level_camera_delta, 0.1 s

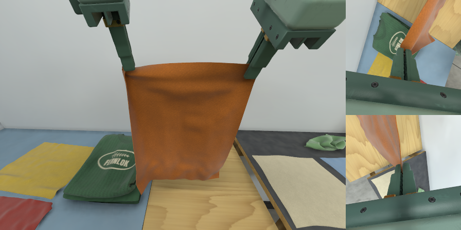R 145 40 246, 4 87 50, 5 -50 87, 2. L -84 28 258, 1 93 37, 20 36 -91, 2. Base. Head 3 29. Camera 1317, 0 48 88, 100 0 0

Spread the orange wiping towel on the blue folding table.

R500498499500500500498 L500497499501501500498 B500500500
